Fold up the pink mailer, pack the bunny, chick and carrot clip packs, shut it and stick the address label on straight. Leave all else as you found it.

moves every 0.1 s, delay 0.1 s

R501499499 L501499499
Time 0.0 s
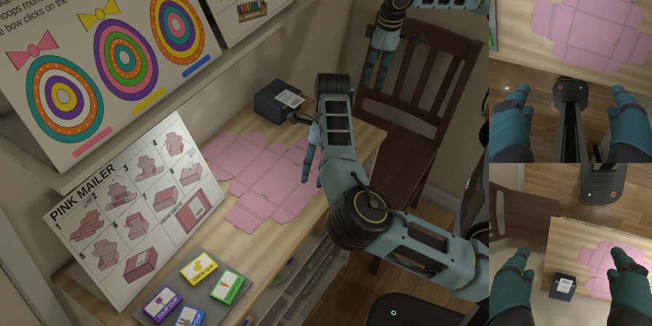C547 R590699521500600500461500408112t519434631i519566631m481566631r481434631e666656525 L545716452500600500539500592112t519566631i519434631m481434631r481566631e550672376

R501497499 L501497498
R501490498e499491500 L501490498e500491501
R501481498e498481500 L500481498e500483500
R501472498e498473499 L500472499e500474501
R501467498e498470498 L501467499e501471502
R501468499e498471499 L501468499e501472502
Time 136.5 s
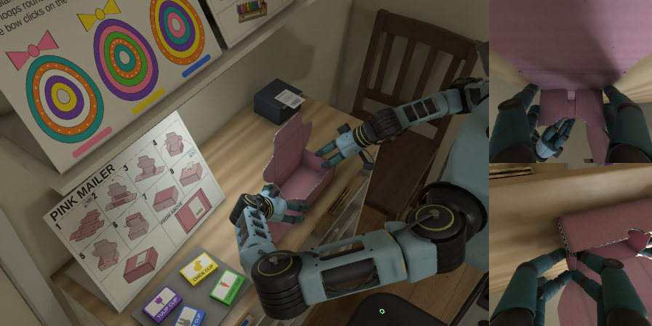C547 R555754490438576518442471424005t518488630i519509630m481508629r481495627e656719517 L527762456547563562420500560096t517557634i519445634m481444634r481559633e516692356

R500510501498501497500 Lt501493502m500514502r500483503
R500512501498501496500 Li500513502m500513502
R500514501498501494500t501507497i500488494 Lt501494502i500512502r500484503
R500515501498501494500 Lm500512502
R499516501498501493500
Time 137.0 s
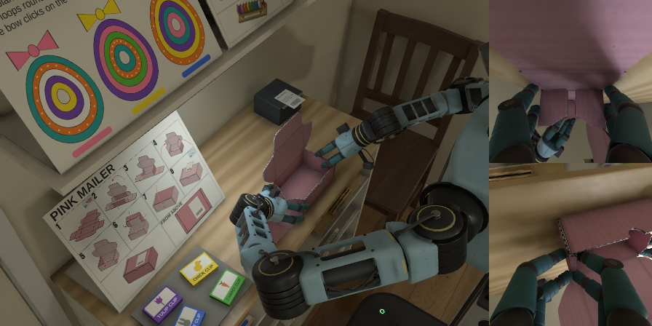C547 R555754491439578517442471424005t518488630i519509630m481509628r481496627e656719517 L527762456547563562420500560097t517558633i519445634m481444634r481560633e516692356

R500517501499501494500 L501501501
R500517501499501494500
R500517501
hold
hold
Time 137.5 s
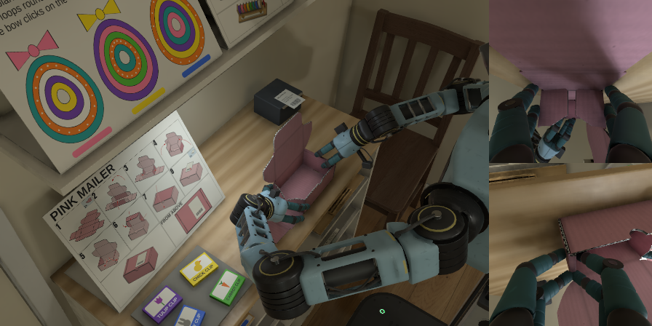C547 R555755491443580517440473424005t518488629i519509630m481509627r481496626e653720517 L527762456547563562420500560097t517558633i519445634m481444634r481560633e516692356

R500517502497501494500
R500516502495501492500
R499516502494500490500
R499516503493499490500
R499517503493499490500
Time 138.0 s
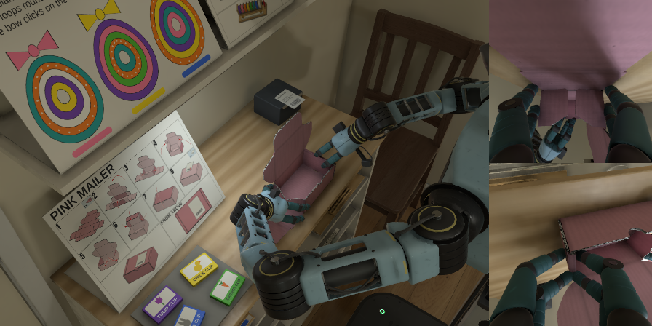C547 R555754491447583514439474425005t518488630i519509630m481509626r481497626e652719517 L527762456547563562420500560097t517558633i519445634m481444634r481560633e516692356

R499517503493499490500
hold
hold
R499517502497501495500
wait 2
Lt501496501i500507501m500507502r500488503
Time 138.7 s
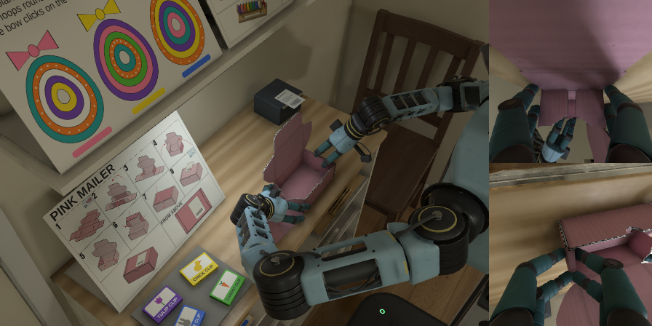C547 R555754491451587509439474425005t518487630i519509630m481509626r481496625e650719518 L527762456547563562420500560097t517558633i519445634m481444634r481560633e516692356

Lt501498500i500505501m500505501r500491502
Lt501499500i500503501m500503501r500492502
Rt500506498i500492496m500493501r500501501 Li500502500m500502500r500493501
Rt500504499i500495498m500495502r500499503 Lt501499500i500501500m500501500r500494502
Rt500503499i500497498m500497502r500497503 Lt501500500i500501500
Lm500501500r500495501
Li500500501m500500501
Li500499500m500499500
R500514502500501498500 Lr500495502
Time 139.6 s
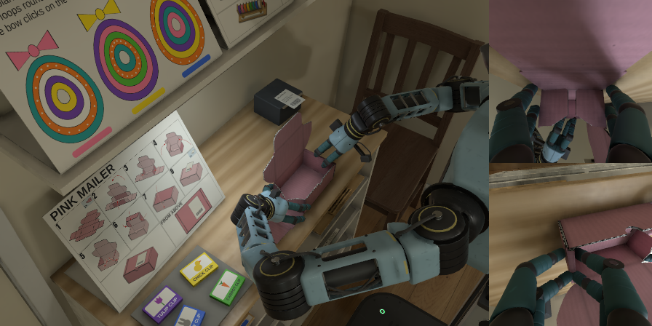C547 R555754491451587509439473426007t518487630i519510630m481509626r481496626e650719518 L527762456547563562420500560100t518559633i519444634m481443634r481562632e516692356

R501511501502501501500 Li500501500r500496502
R502506501504501504500
R502502501505501506500 Li500502500m500502500
R503500502505501507500t501505498i500494497m500495501r500500501 Lr500496501
R503499502506500507500i500492497m500494500r500503499 Li500503500
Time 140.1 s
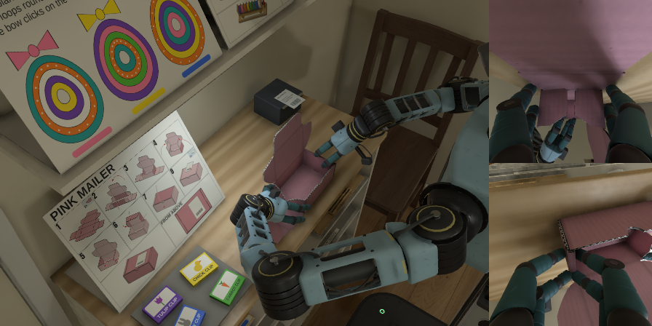C547 R555754491448584513439474425007t518487630i519510630m481509627r481495627e652719517 L527762456547563562420500560101t518559633i519442634m481442634r481561633e516692356

R503500501t500506498i500491496m500492498r500504498
R502503500t500507497i500489495m500491497r500506497
R502506500t500508497i500488495m500489496r500507497e500499500
R502509500500501498500t500508497i500487494m500488495r500508496e497499500 Lt500499500
R501511500500501496500r500507497 Lm500501500
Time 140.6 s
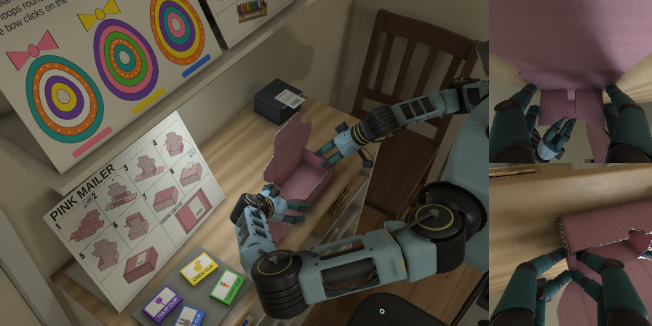C547 R555754491441579518442474423005t518488630i519509630m481508628r481495628e655719517 L527762457547563562420500560100t518559633i519443633m481442633r481561633e516692356

R501514500499501495500
R501515501498501495500
R501517501498501495500 Li501501500
R501517501498501495500 Li501501500
Li501501500r501496500
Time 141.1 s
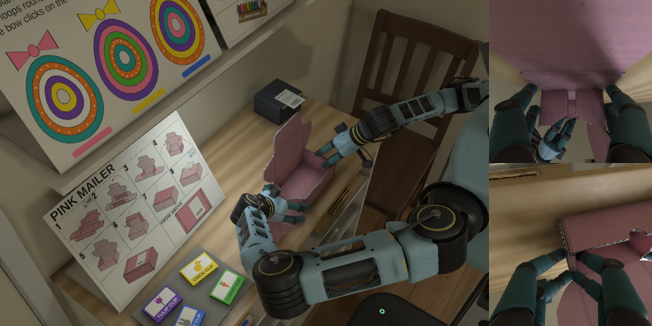C547 R555754491443580518440475424005t518488630i519509629m481508627r481496628e653719517 L527762456547563562420500560100t518559633i519444633m481443633r481561633e516692356

Rm500489497 Li501501501r501496501
Li501501501r501496501
Li501501500r501496501
Li501502500r501496501
Li501501500r501496501
Li501501500r501496501
Rt501507498i500490496m500490498r500505498 Li501501500r501496501
R501518501t501506498i500491497m500492499r500503499 Li502501500r501496501
Ri500492497 Li502501500r502496501
R501519501t501505498i500493497m500493499r500502499 Li502501500r502496501
Li502501500r502496501
Rm500494500r500501500 Li502501500r502496501
R501519501i500494497 Li502501501r502496501
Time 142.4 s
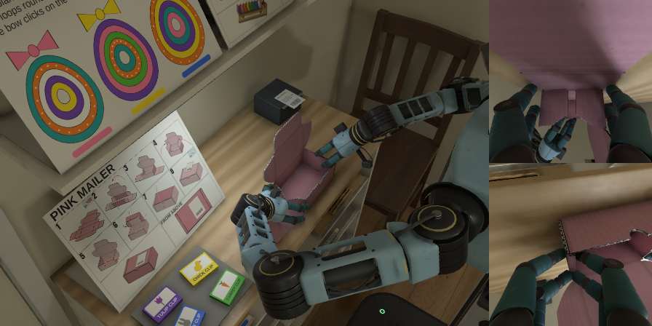C547 R555755491444581518440476424005t518488629i519509629m481509627r481495628e653719517 L527762456547563562420500560100t518559632i519444633m481443633r481562632e516692356

Rt500505499 Li502501501r502496501
Lt500498500i502503500m500502500r502494501
Ri500494498 Li502503500r502494501
R501519501t501504499 Li502502500r502494501
Li502502500r502494501
Li502502501r502495502
Li502502501r502495502
Li502502501r502494502
Li502502500m500501500r502494501
Li502503500r502494501
Li502503500r502494501
Lt500498501i502503501m500502501r502494502
R501516501498500497500m500495501r500501500 Lt499497501i503504501m500503501r502493502
R502511501499500499500i500495498r500499500 Li503504501r503492502
R502507501 Li503504501r503492502
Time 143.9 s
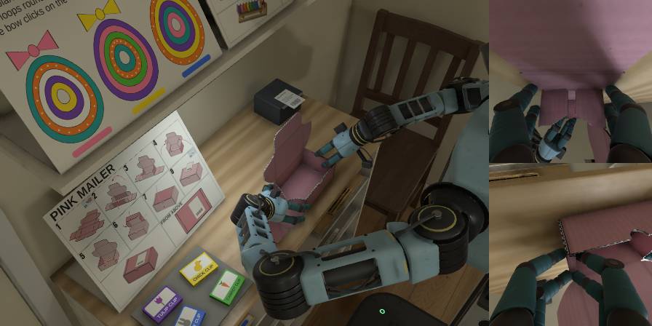C547 R555755491443580518440475424006t518488630i519509630m481509627r481495628e653719517 L527762456547563562420500560098t517558633i519444633m481444633r481561632e516692356

R502503500500500500500 Li503505501r503493502
R502500500500500500500t500503499m500495500 Li503505501r503493501
R502497500500500501500 Li503506501r503494501
R502497500500500501500 Li503506501r502494501
Li502506501r502495502
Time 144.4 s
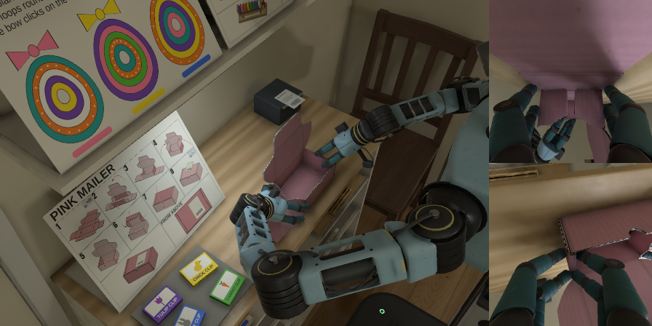C547 R556754491442579518441474423007t518487630i519510630m481508629r481494628e654719517 L527762456547563562420500560098t517557633i519444633m481443633r481559632e516692356

Li502506501r502495502
Li502505501r502494502
Lt502499500i500503501r500493502
hold
Li500504501m500504501
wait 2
Rt500503500i500496499m500498500r500500501 Li500503501m500502501r500496501
Rt500502500i500497499m500499500r500498501 Lt500499500i500501500m500501500r500499500
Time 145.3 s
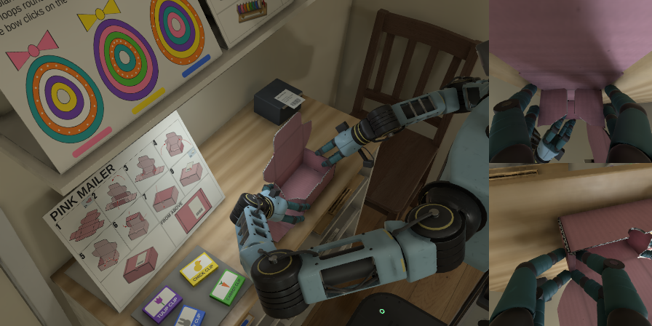C547 R556753491442579518441474423007t518487630i519511630m481508629r481493628e655719517 L527762457547563562420500561098t518557633i519443633m481443633r481560632e516692356

Rt500502500i500498499m500501501 Lt500502500i500498500m500498500r500502500
Rt500501500r500498501 Lt500503500i500497500m500497500r500503500
Ri500497499m500502501
Ri500497499r500498501
Rm500503501
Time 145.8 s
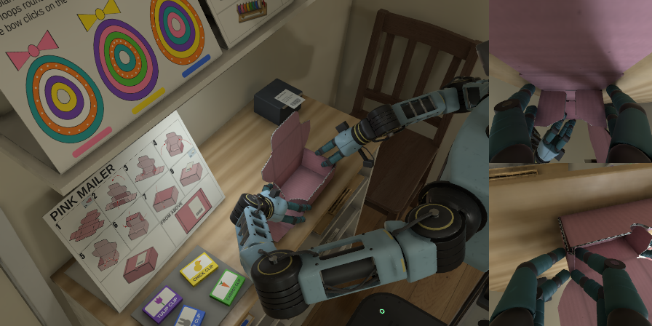C547 R556753491442579518441474423010t518486631i519513631m481508629r481491630e655719518 L527762456547563562420500560104t518560632i519440633m481439633r481563632e516692356

Ri500498499 L501500500m500502501r500498501
Lm500503501
Rr500499500 Lr500497501
Rt500501499
Lm500504501
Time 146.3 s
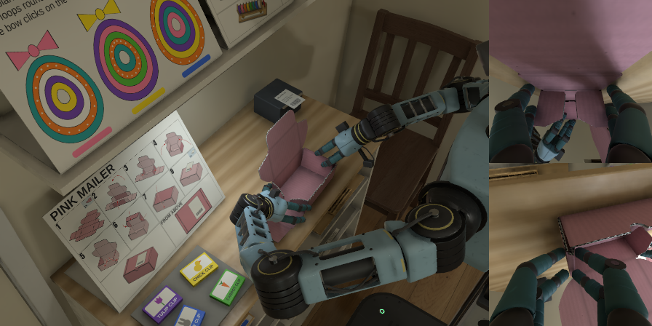C547 R556753491442579518441474423011t518486631i519513631m481510630r481490630e655719518 L527762456547563562420500560104t518560632i519440633m481438633r481564632e516692356

Lr500497501
hold
Lr500496501
Li500501501m500504502
R501500500 Lm500505502
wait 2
R502498501500500501500i500496499m500499500r500501500 Lt500502499i500496498m500499499r500499500
R502496501501500502500t500503499i500495498m500498499r500502499 Lt501500500i500500499m500502500r500496501
Lm500502500
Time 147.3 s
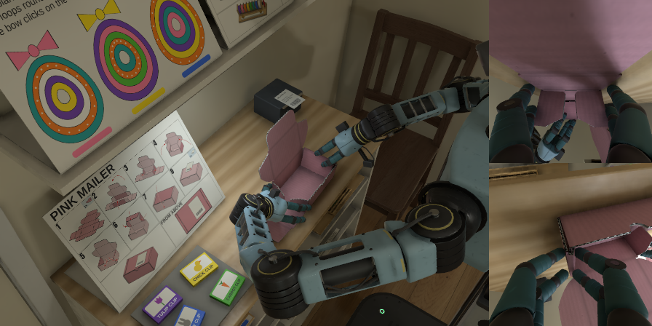C547 R556753491441579518441474423011t518485631i519513631m481510630r481490630e655719518 L527762456547563562420500561106t518561632i519439633m481438633r481563632e516692356

R501497500m500498499 Lt500498500r500496501
Li500502501
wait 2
Rt500505498i500493498m500497499r500503499
Rt500509497i500487495m500490496r500509496 Li500501500
Rt500514494i500479490m500484492r500516492
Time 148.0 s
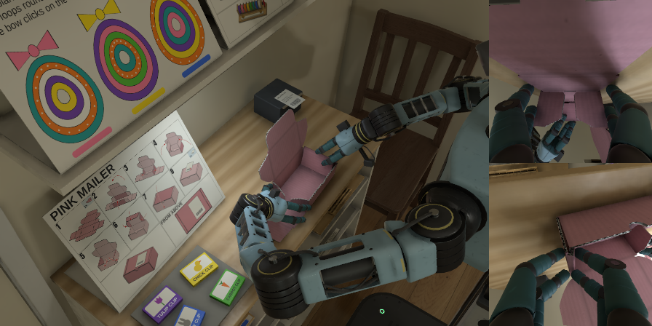C547 R556752492440578519441474423011t518486631i519512631m481508629r481491629e655719518 L527762456547563562420500560104t518559632i519439633m481439633r481562632e516692356

Rt500514494i500479490m500484492r500515492
Rt500514494r500514493 Lt500501500r500498501
Ri500483491m500483491 Lm500501500
R501501500499500501500 Li500500501m500500501
R502502500 Li500501500m500501500r500497501
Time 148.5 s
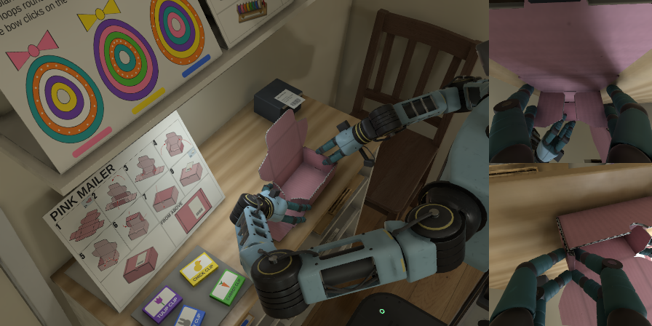C547 R556752492440578519442474423004t518488630i519508630m481507629r481496628e655719518 L527762456547563562420500560105t518560632i519439632m481439633r481563632e516692356

R502504500498500501500 Lt500499501i500502501m500502501r500496501
R501504499 Lt500499500
R501503499 Lm500502500
Lt500499500
Li500502500
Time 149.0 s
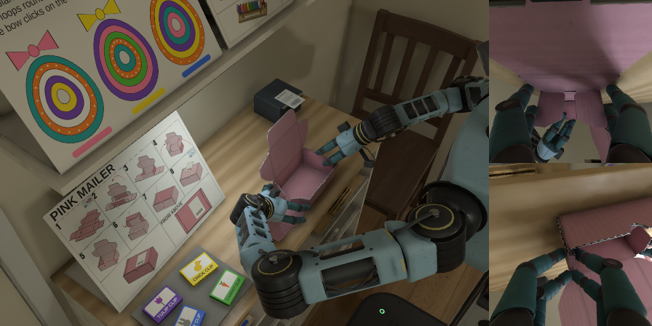C547 R556753492439577518442472423004t518488630i519508630m481507629r481496628e657719518 L527762456547563562420500560104t518559632i519439633m481439633r481562632e516692356

hold
hold
R501501501499501500500t501512495i500485492m500485492r500511494 Lt500496501i500507502m500507502r500491502
R501500501498501501500i500486493m500486493r500510495 Lt500492501i500514503m500514503r500484503
R501501502t500511495i500487493r500509495 Lt500491501i500516503m500516503r500482503
R501502502t500510496i500487494m500487494 Lt500493501
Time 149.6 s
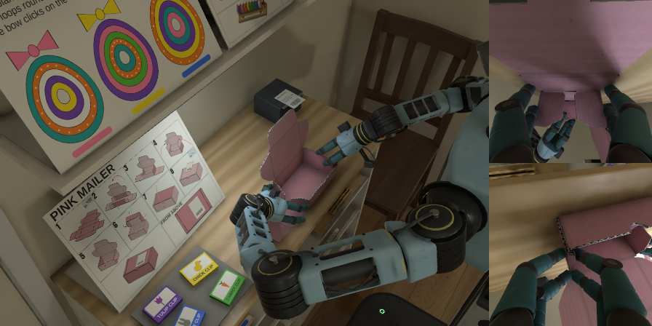C547 R556754492439577517442471424004t519488630i519508630m481507629r481496628e657719518 L527762456547563562420500560099t518556633i519441633m481441633r481560632e516692356

R501504501499500499500i500488494r500508496 Lt501497501i500510502m500510502r500488503
R501507501499500498500m500488494 Lt501501500i500504501m500503501r500494502
R500509501498500497500
R500511501499501496500 Li500503501r500493502
R500513501499501495500
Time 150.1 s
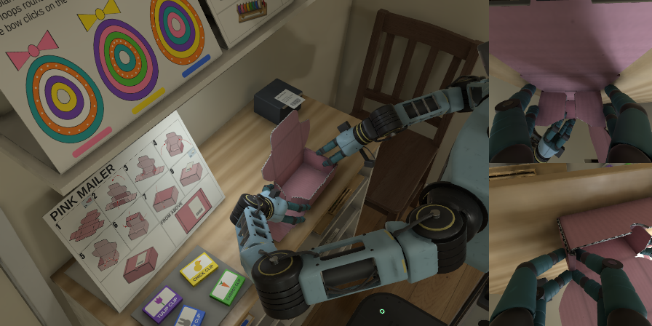C547 R556754492439578516442471424005t518488630i519509630m481508629r481496628e657718518 L527762456547563562420500560099t519557632i519442633m481442633r481560633e516692356

R500514501499501495500
R500515501499501495500 Lt500498501
R500516501499502495500
Lr500495501
Lm500502500
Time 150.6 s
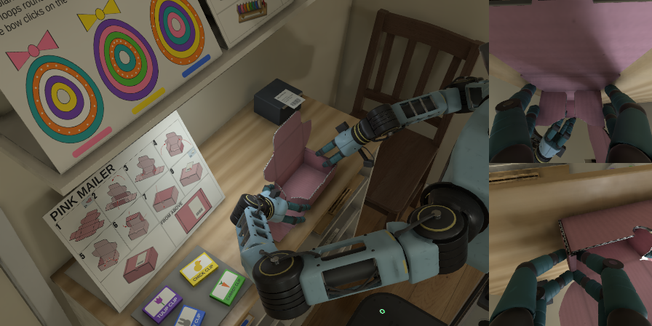C547 R556755492443580517440474424004t517489629i519510630m481509628r481498626e655719518 L527762456547563562420499560099t518557633i519442633m481443634r481559633e516692356

R500515501499501497500t501507498m500487496r500504498 Lm500501500
hold
hold
L500499501r500497501
L501499502t500499500i500501500r500499500
L503498504500499500500t500501500i500499500m500499500r500501500
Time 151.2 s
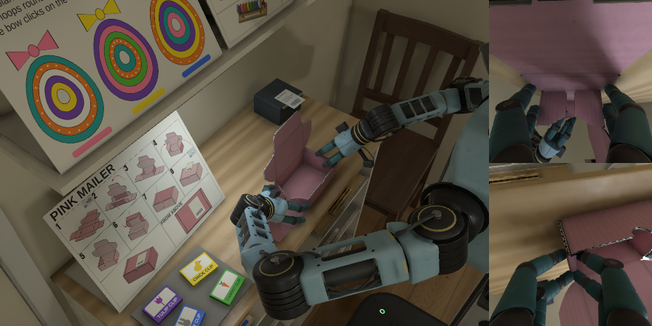C547 R556755492443580518440474424004t517489629i519510630m481509628r481498626e655719517 L527762456547563562420500560099t518557633i519442633m481443633r481559633e516692356

L506499506500498500500t500504500i500496499m500496500r500503500
L509499508t500505500i500494499m500495499r500505499
L509499509500498500500i500497499r500503499
L506500507500498500500
L503500504
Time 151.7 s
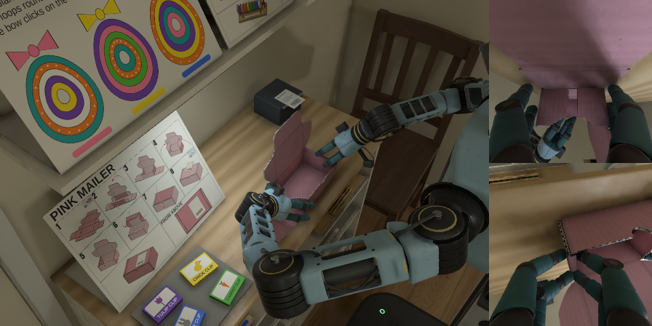C547 R556755492443580518440474424004t517489629i519510630m481509628r481498626e655719517 L529761458546563563419499559108t518562633i519438633m481439633r481565631e516692357

Lr500497501
Lt500498499i500502499m500501499r500499500
Lr500499500
Lr500501500
L499500501t500494502i500511503m500511503r500486505
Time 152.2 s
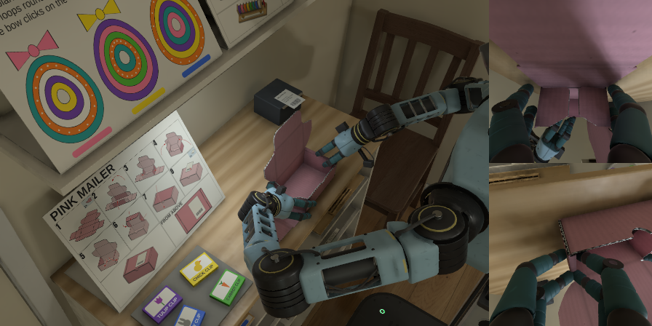C547 R556755492443580518440474424004t517489629i519510630m481509628r481498626e655719517 L530761459544563564418499557106t518561632i519439632m481439632r481568630e516692357

Lt500484504i500527504m500527504r500470507
Lt500475504i500540502m500540502r500456506
hold
Lm500536500r500461503
Lr500461503
hold
L501502501i500526498
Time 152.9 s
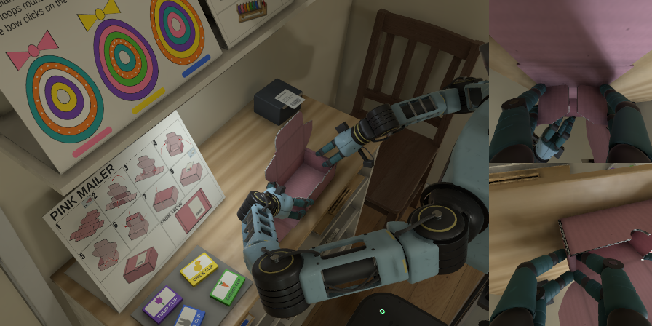C547 R556755492443580518440474424004t517489629i519510630m481509628r481498626e655719517 L530761458544563564418500557078t518551635i519456635m481446634r481562632e516691357

L501503501
hold
R500515501
hold
hold
R499510502500498494500t501514494i500477487m500477489r500513493
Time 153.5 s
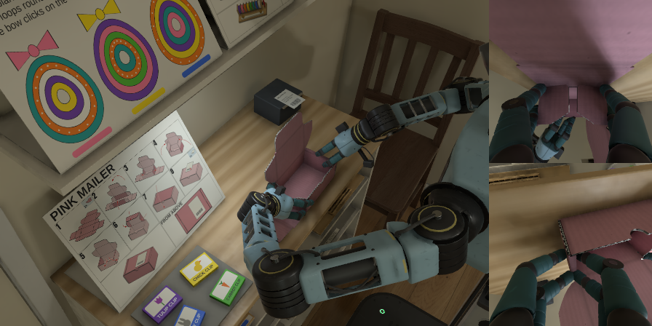C547 R556755492443580518440474424005t517489629i519510630m481509628r481498626e655719517 L530761458544563564418500557078t518551635i519456635m481446634r481562632e516692357

R498505503502496491500t501520490i500470480m500470482r500520486
R498501503505496488500t501517492i500473484m500474486r500517490e478497503
R498498503506497486500t501511495i500480489m500481491r500512493
R497496503503497483500t500503499i500493497m500494498r500505498
R496494503498497481500t499499500i500500499m500502501r500500499 Lt501484501
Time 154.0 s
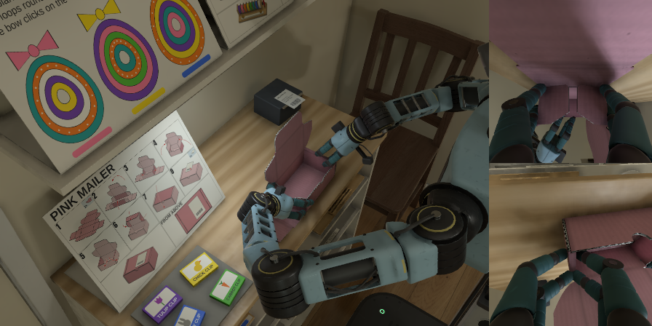C547 R556754492452586520441486420004t518490629i519510631m481508628r481497626e649718518 L530761459544563564418500557078t518551635i519456635m481446634r481562632e516692356

R497490502493496480500t499497500i500502499m500504501r500498500
R498487502488495482500t500499500i500498499m500501500r500501499
R499482502482495485500t500498500i500499499m500502500r500499500
R501480504477495488500t500494500i500506499m500506500r500492501
R504480509475496491500t501489501i500513500m500512501r500483503
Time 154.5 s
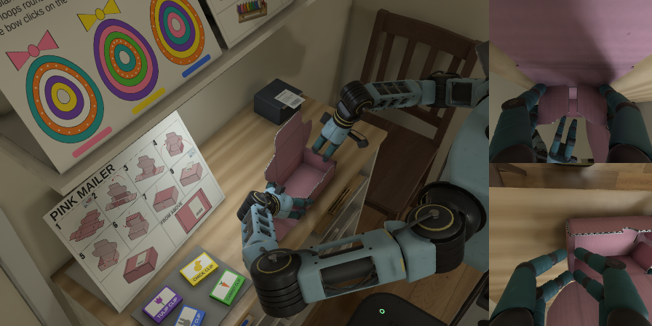C547 R555750493474597504443488419009t517487629i519513630m481512629r481496626e638716518 L530761459545562564418500557078t518551635i519456635m481446634r481562632e516692356

R509482516475497493500t501490502m500511502r500483504
R514485525477498496500t501493502m500509502r500487503
R518489532480499499500t500496501r500492502
R519493536483500500500t500498500
R516495538486500500500
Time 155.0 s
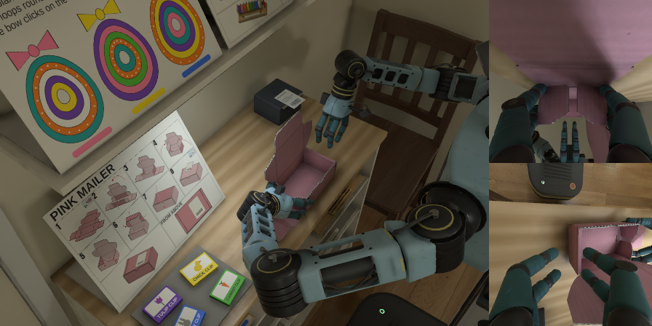C547 R560743501482594470445465424034t518475631i519525631m481524631r481477631e642713521 L530761459545562564418500557078t518551635i519456635m481446634r481562632e516692356

R508499539490500498500m500501500r500498500
R498501538493500496500
R484503533496500495500
R474504523497500495500
R470504503
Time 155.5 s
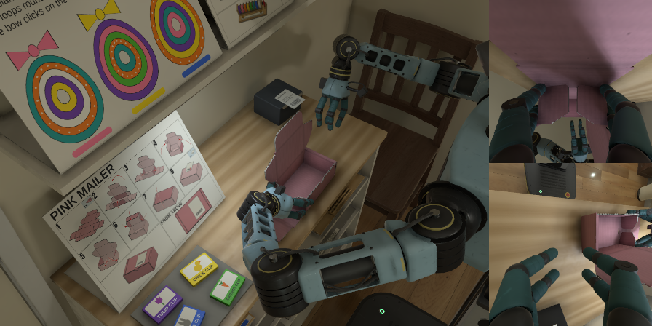C547 R560743517486589457443457430035t518475631i519526631m481525631r481474631e643710523 L530761459545563564418500557078t518551635i519456635m481446634r481562632e516692356

R475503485500501498500
R491501476
R508498476502500501500
R520496478502500502500
R524495478502500503500
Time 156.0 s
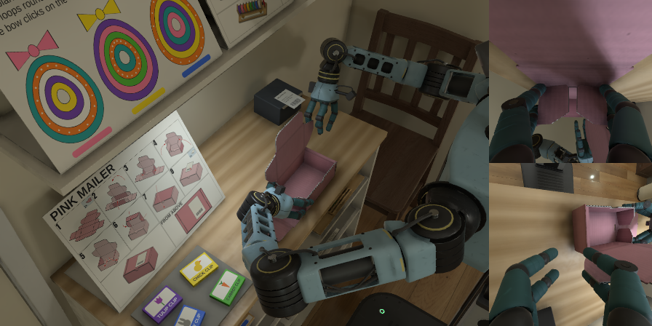C547 R555743512487590457442458430035t518475631i519526631m481525631r481474631e634710521 L530761459545562564418500557078t518550635i519456635m481446634r481562632e516692356

R519494475502500503500
R512494472502500503500
R503494471501499503500m500502500
R495494471501499503500m500503501
R487495473m500504501
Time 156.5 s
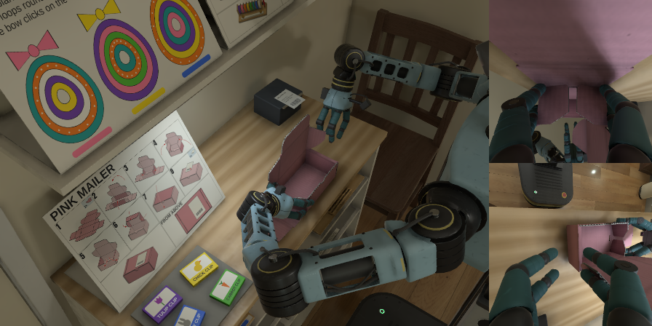C547 R560741501483590461444458429035t518475631i519526631m481523630r481474631e643712522 L530761459546562564419500558078t518550635i519456635m481446634r481562632e516692356

R482496475501500502500m500505501
R477498479
R474501485m500505501 Li499526498m499537500r499462503
R471503494
R472504501
